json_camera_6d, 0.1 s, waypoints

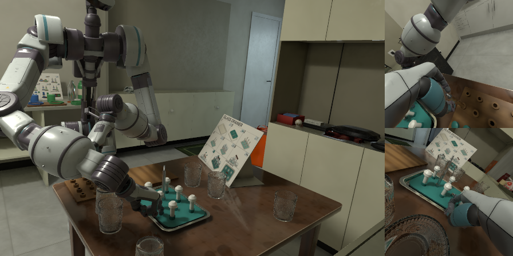R -162 320 940, -3 96 29, 79 -16 60, 0, tips 44 96 117, 40 136 150, 7 50 80. L -383 142 1098, -7 96 26, 3 -26 97, 15, tips 21 -33 153, 23 -82 154, 9 -55 92. Base. Camera 572, 7 -97 -24
{"right": {"position": [-0.162, 0.320, 0.940], "rotation": [-0.614, -0.240, 0.751, 0.788, -0.155, 0.595], "gripper": 0.000, "thumb": [0.044, 0.096, 0.117], "index": [0.040, 0.136, 0.150], "middle": [0.007, 0.050, 0.080]}, "left": {"position": [-0.383, 0.142, 1.098], "rotation": [-0.997, -0.076, 0.012, 0.032, -0.258, 0.966], "gripper": 0.015, "thumb": [0.021, -0.033, 0.153], "index": [0.023, -0.082, 0.154], "middle": [0.009, -0.055, 0.092]}, "base": [0.000, 0.000, 0.000]}

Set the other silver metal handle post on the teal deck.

{"right": {"position": [-0.164, 0.331, 0.942], "rotation": [-0.604, -0.231, 0.763, 0.795, -0.103, 0.598], "gripper": 0.000, "thumb": [0.045, 0.097, 0.118], "index": [0.037, 0.127, 0.153], "middle": [0.007, 0.050, 0.080]}, "left": {"position": [-0.383, 0.149, 1.099], "rotation": [-0.997, -0.078, 0.020, 0.039, -0.257, 0.966], "gripper": 0.015, "thumb": [0.021, -0.033, 0.153], "index": [0.023, -0.082, 0.154], "middle": [0.009, -0.054, 0.093]}, "base": [0.000, 0.000, 0.000]}
